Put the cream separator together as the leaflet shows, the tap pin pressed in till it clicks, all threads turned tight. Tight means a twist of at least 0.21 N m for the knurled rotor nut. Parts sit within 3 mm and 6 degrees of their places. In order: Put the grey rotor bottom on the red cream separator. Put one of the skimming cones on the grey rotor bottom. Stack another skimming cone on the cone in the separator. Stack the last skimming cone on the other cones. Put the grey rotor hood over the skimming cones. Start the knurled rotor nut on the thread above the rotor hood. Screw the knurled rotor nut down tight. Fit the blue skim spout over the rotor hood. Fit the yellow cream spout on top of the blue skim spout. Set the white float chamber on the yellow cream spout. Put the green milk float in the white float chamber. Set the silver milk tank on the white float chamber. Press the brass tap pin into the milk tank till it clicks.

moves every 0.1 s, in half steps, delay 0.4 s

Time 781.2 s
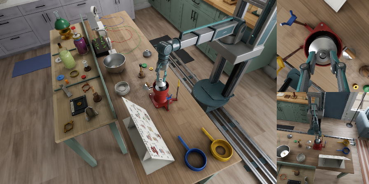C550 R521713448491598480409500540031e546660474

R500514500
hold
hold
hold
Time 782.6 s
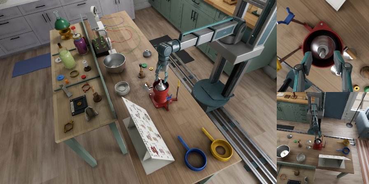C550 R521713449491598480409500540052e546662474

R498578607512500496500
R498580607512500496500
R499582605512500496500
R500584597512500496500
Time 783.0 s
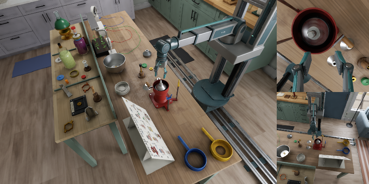C550 R520716461494599485409500540052e545665484

R500586584510500495500
R499580561509500497500
R500566538508500496500
R500540519
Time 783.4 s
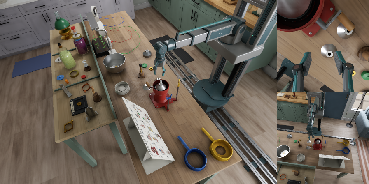C550 R520731482497600493409500541052e544677497

R499518508
hold
hold
hold
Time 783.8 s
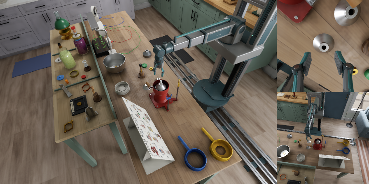C550 R520746494500600499409500541052e543689505

R500514500
R500528500
R500544500
R500548500
R502546501
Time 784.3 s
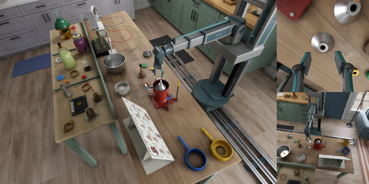C550 R520748495500600500409500541052e543691506

R502536501
R500522500
hold
hold
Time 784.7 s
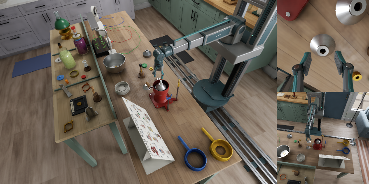C550 R520754495500600500409500541052e543696506

R500500500502500501460
R500500500502500501460
R500500500500500500460
R500500500500500500460
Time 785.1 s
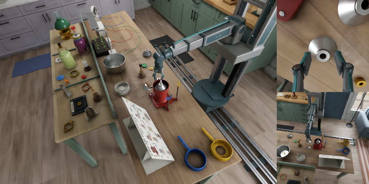C550 R520759495500600500409500541052e543700506

R500500500500500500460
hold
hold
hold
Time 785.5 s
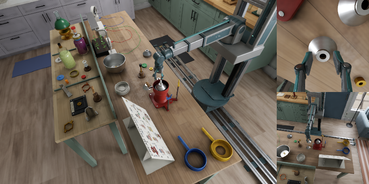C550 R520759495500600500409500541046e543700505

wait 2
R500478500
R501452498
R501418496
R501396492
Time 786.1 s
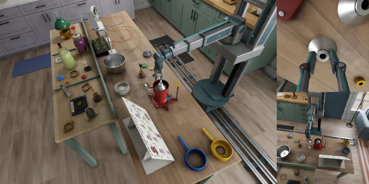C550 R520759495500600500409500541031e543700505

R501382485
R499378477
R499378466
R499382453
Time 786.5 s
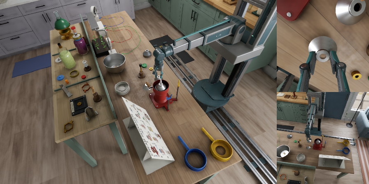C550 R520750495500600500409500541031e543694505

R500390437
R500400424
R501412408
R500424397
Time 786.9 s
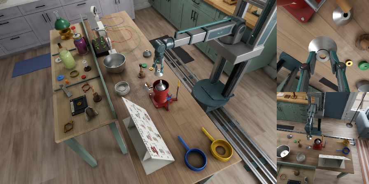C550 R520731492500600500409500541031e543676502

R501436389
R500444386
R499454388
R499468394
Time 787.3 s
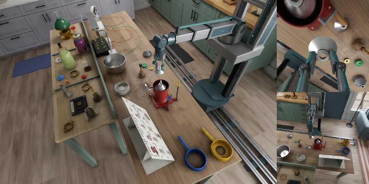C550 R520711477500600501409500541031e542660491

R500492418
R500512443
R501516471
R499510489
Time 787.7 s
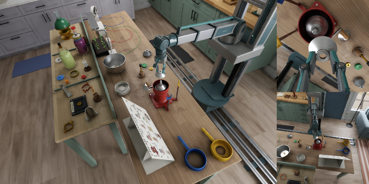C550 R520701457500600501409500541031e541651473

hold
hold
hold
R500518500
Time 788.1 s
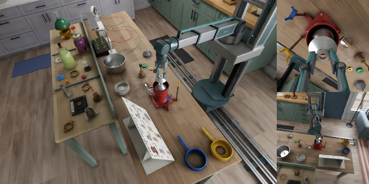C550 R520702447500600501409500541031e540651462

R500538500
R500556500
R500560500
R500560500
R500558500
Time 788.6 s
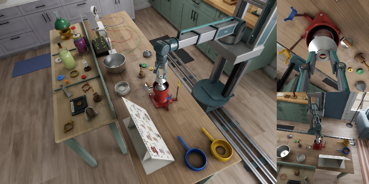C550 R520704447500600500409500541031e540651462

R500548500
R500536500499502502513
hold
R500508500500500500500
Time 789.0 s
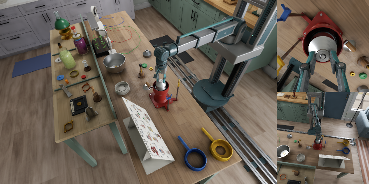C550 R520713447500600500409500541031e540660462

R500502500
hold
hold
R500476500
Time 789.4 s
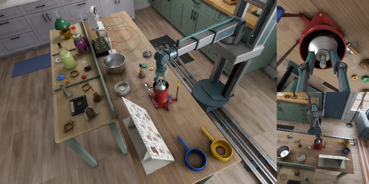C550 R520720447499600500409499541039e540667462

R500450500500500500508
R496426505500494500500
R489422515500486500500
R471450537500478500500
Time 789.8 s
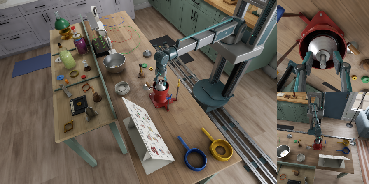C550 R520720447500600500409500541044e540667462

R455486559500472500500
R441532575500470500500
R435560582500470500500
R435578584500472500500
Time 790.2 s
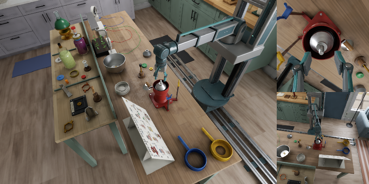C550 R519708449500600500407500536052e539658463

R435584584500474500500
R438590579500474500500
R445598572500474500500
R455606561500474500500
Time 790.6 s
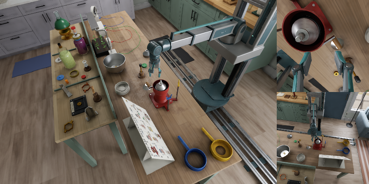C550 R509714462500600500402500519052e531659473

R463608549500476500500
R475596532499480502500
R486578516499484502500
R496548507
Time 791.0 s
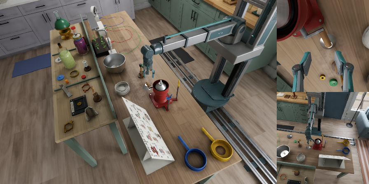C550 R498730475500600500400500503052e521673485

hold
R502504501502498501500
hold
hold
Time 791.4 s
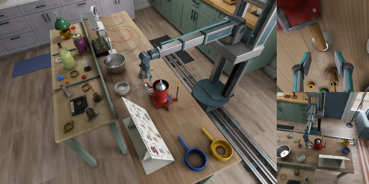C550 R494746481500600499400500491052e517688491

R500514500
R500530500
R500544500
R498548499
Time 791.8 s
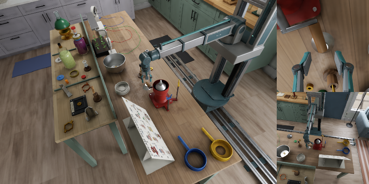C550 R494748481500600500401500490052e517691491

R500546500
R500538500
R500522500
hold
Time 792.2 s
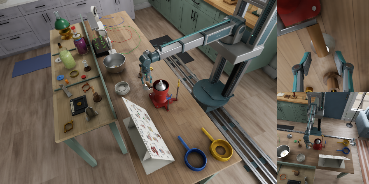C550 R494752481500600500401500490052e517694491

hold
R500500500500500500460
R500500500500500500460
R500500500500500500460
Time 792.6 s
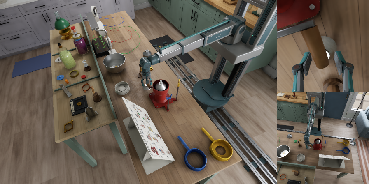C550 R494759481500600500401500490052e517700491

R500500500500500500460
R500500500500500500460
hold
hold
hold
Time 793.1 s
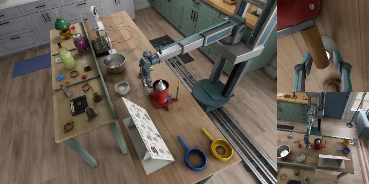C550 R494759481500600500401500490040e517701491

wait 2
R503488505
R508476515
R520462536
R532452555
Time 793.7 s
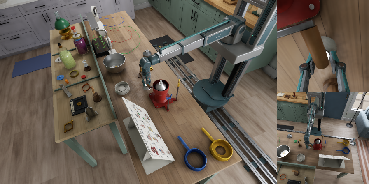C550 R494759481500600500401500490031e517701491

R544430557
R551410542
R549396504
R543392466501500498500
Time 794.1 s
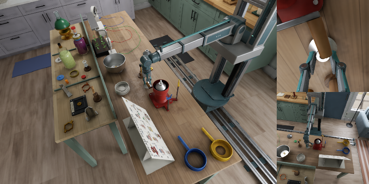C550 R496755484500600500401500489031e518698494

R534392435
R529394423
R527394418
R527396418
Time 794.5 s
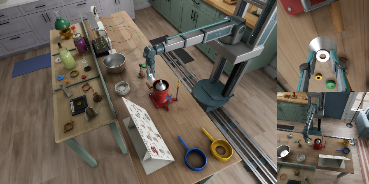C550 R505739490499600500401499490031e527685501

R529396417
R529396419
R529396419
R529400419
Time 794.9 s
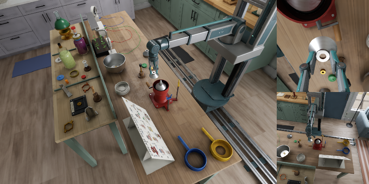C550 R509722479500600500401500490031e531669490

R528414421
R526436427
R521484437
R515530454
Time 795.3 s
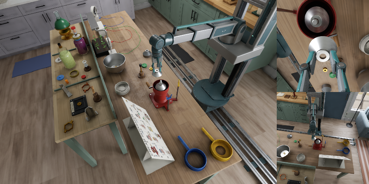C550 R515701462500600500401500490031e535652477

R509560472
R504562487
R501544496
hold
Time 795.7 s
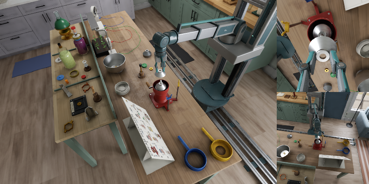C550 R519692450500600500401500490031e538642465

hold
hold
R500516500
R500534500
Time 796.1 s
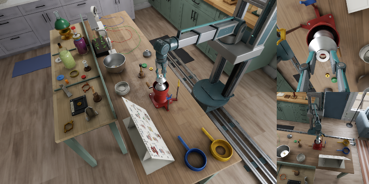C550 R520702447500600500401500490031e540650462

R500550500
R500554500
R500554500499500502500
R500550500
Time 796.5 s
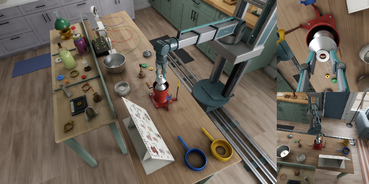C550 R520704447500600500401500490031e540651462

R500540500
R500530500500500500513
hold
R500508500
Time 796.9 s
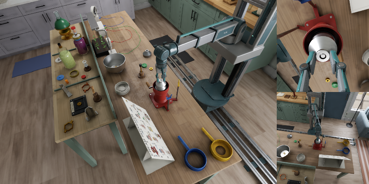C550 R520712447500600500401500490031e540659462

hold
hold
hold
hold
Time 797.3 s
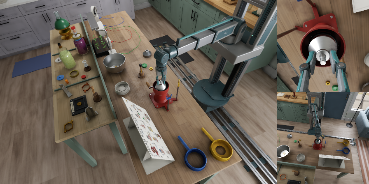C550 R520718447500600500401500490033e540665462

hold
R500476500
R499452502500500500510
R499434510500504500500
R496434526500506500500
R491450560500510500500
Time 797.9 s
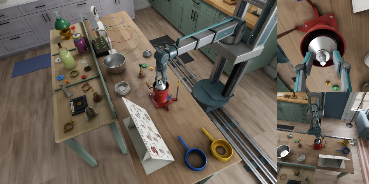C550 R520718447500600500401500490044e540665462

R486472592500512500500
R483496616500514500500
R481512627500516500500
R480522630500516500500
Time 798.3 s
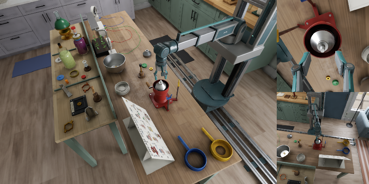C550 R520707450500600500400500492054e540657464

R480526630500514500500
R481530628502514501500
R481532628502512501500
R481534628502512501500
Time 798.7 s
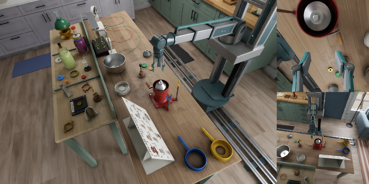C550 R517706470500600499400500501054e538654480

R481536628500512500500
R481538627500514500500
R481540627500514500500
R480538626502512501500
